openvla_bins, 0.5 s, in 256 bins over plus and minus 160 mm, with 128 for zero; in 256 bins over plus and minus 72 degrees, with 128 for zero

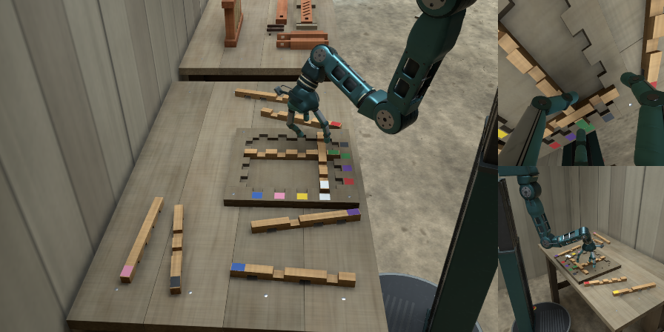R 173 -107 1514, 11 77 63, 92 -31 22, 95, tips 0 -14 153, 66 38 153, -66 38 153. Base. Camera 890, -4 -80 -60

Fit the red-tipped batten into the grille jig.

122 71 209 130 87 89 163 128 128 128 128 128 128 128 128 128 128 128 128
